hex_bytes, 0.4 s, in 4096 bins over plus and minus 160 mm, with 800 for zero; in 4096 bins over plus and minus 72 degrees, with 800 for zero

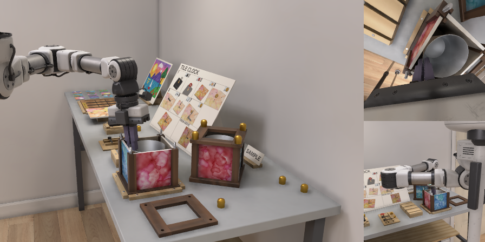R -138 396 1050, 10 99 -5, 90 -12 -41, 4. Base. Camera 504, 0 29 96, 100 -1 0

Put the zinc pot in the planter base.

800800800800800800D45800800800
